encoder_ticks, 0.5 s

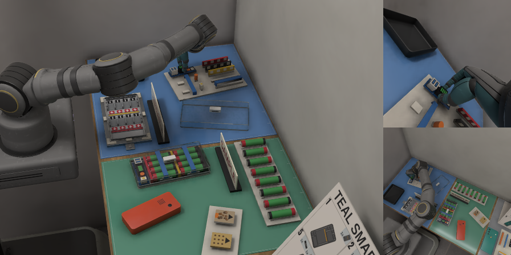R joints -151 -72 -102 76 -34 65 -68, 509 205 34, 0 2 -100, -19 98 2, 5, tips 12 27 105, 13 51 106, 5 37 55. Torso joints 469. Base. Camera 228 -1201 1043, 16 74 -66, 98 -21 1
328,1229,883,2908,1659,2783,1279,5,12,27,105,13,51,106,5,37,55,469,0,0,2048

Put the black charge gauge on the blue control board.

328,1229,882,2909,1658,2783,1279,14,12,21,105,12,59,106,5,37,56,469,0,0,2048
